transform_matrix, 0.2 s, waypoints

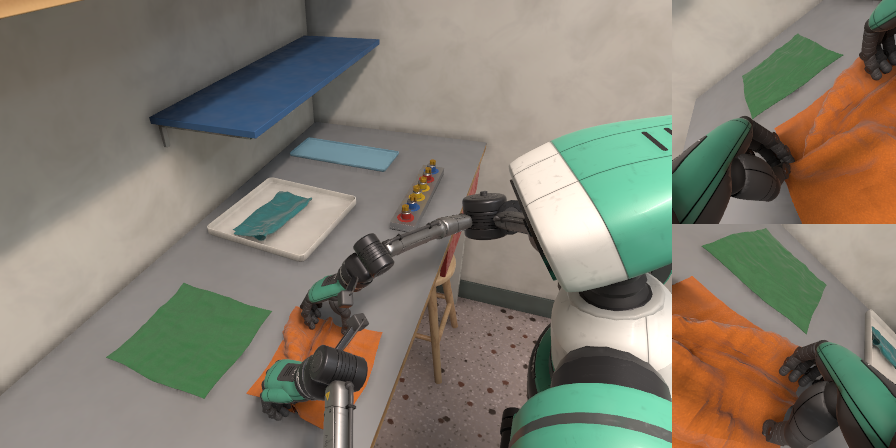R 539 -103 22, -5 1 -100, 100 2 -5, 57, tips 15 11 124, 21 83 125, 3 83 125, -13 83 122, -28 85 109. L 515 91 35, 4 -11 -99, -100 8 -5, 0, tips 15 -52 119, 22 -59 125, 4 -56 125, -12 -52 122, -28 -54 109. Base. Camera 213 526 760, 35 -75 -56, -92 -40 -5
right matrix: -0.021 0.999 -0.049 0.539 1.000 0.022 0.010 -0.103 0.011 -0.048 -0.999 0.022; gripper: 0.057; thumb: 0.015 0.011 0.124; index: 0.021 0.083 0.125; middle: 0.003 0.083 0.125; ring: -0.013 0.083 0.122; little: -0.028 0.085 0.109
left matrix: -0.082 -0.996 0.041 0.515 -0.991 0.077 -0.113 0.091 0.110 -0.049 -0.993 0.035; gripper: 0.000; thumb: 0.015 -0.052 0.119; index: 0.022 -0.059 0.125; middle: 0.004 -0.056 0.125; ring: -0.012 -0.052 0.122; little: -0.028 -0.054 0.109
base: 0.000 0.000 0.000

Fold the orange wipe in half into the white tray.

right matrix: -0.021 0.998 -0.057 0.539 1.000 0.021 0.007 -0.103 0.008 -0.057 -0.998 0.017; gripper: 0.060; thumb: 0.015 0.009 0.124; index: 0.021 0.084 0.125; middle: 0.004 0.085 0.125; ring: -0.012 0.085 0.122; little: -0.027 0.086 0.109
left matrix: -0.081 -0.996 0.041 0.515 -0.991 0.076 -0.113 0.091 0.110 -0.049 -0.993 0.035; thumb: 0.022 -0.086 0.092; index: 0.019 -0.030 0.110; middle: 0.005 -0.042 0.118; little: -0.028 -0.055 0.109
